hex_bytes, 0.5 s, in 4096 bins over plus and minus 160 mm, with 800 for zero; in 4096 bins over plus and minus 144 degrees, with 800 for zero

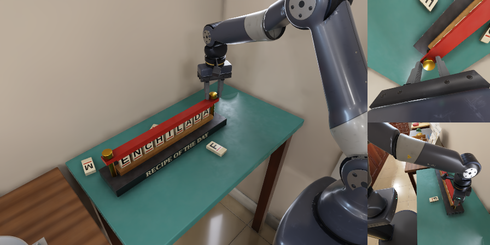R 93 495 780, 0 100 0, -97 0 -25, 38. Camera 626, -2 62 78, 100 3 0

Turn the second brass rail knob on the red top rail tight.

7F8809805805800476A7C
